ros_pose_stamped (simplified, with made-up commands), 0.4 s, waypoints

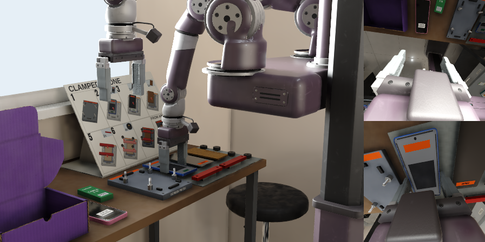R 446 -67 22, -1 0 -100, 5 -100 0, 76. L 311 270 303, 0 0 -100, 0 -100 0, 94. Base. Camera -544 1087 497, 62 -75 -22, -77 -64 0
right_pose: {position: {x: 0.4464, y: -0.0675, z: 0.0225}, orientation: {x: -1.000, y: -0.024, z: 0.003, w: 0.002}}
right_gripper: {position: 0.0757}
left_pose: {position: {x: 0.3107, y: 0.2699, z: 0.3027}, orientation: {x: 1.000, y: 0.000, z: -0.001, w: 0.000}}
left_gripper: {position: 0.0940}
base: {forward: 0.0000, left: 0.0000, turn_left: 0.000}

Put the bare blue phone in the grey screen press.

right_pose: {position: {x: 0.4466, y: -0.0677, z: 0.0375}, orientation: {x: -1.000, y: -0.024, z: 0.000, w: -0.001}}
right_gripper: {position: 0.0658}
left_pose: {position: {x: 0.3106, y: 0.2699, z: 0.3028}, orientation: {x: 1.000, y: 0.000, z: 0.000, w: -0.001}}
base: {forward: -0.0006, left: -0.0003, turn_left: 0.000}
